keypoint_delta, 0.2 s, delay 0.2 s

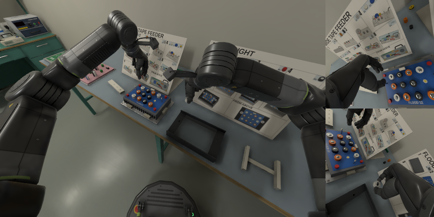R 103 321 324, 3 100 -1, -3 1 100, 9, tips 15 29 124, 15 60 126, 7 45 62, -10 43 56, -22 42 51. L -111 312 478, -15 98 -14, -29 -18 -94, 24, tips 15 -27 124, 23 -66 125, 6 -67 125, -10 -41 65, -21 -39 59. Base. Head 4 42. Camera 453, -1 77 64, 100 1 0

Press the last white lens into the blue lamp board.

R408504535502500510499500493t501511497i502489497m500500500r500500500l500500500 L500500500498499496501501504t500502500i500499500m500500500r500500501l500500500 B500500500
